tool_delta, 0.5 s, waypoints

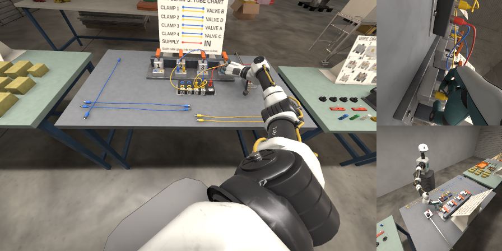R 277 444 759, -1 39 92, -100 -8 2, 14, tips 17 26 107, 18 67 108, 7 43 69, -10 41 60, -22 40 54. Base. Camera 503, 5 82 58, 100 -6 0

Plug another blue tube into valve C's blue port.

R499502471497504502499t500501499i500499500m500500505r500500505l501499505 B500500500
